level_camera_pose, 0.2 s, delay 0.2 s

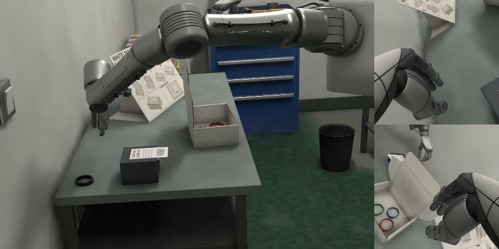R 117 357 1904, -12 99 -7, -85 -14 -51, 28, tips 15 28 134, 25 73 136, 7 73 135, -12 73 131. L -298 555 1484, -16 99 4, 10 6 -99, 28, tips 15 -29 134, 24 -73 136, 7 -73 135, -12 -73 132. Base. Camera 1580, -2 35 94, 100 6 0
R529589726488599493415486449028t500500500i500500500m500500500r500500500 L425639621484599504510506401028t500500500i500500500m500500500r500500500 B500500500

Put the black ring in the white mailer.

L413655609479598502515505401028
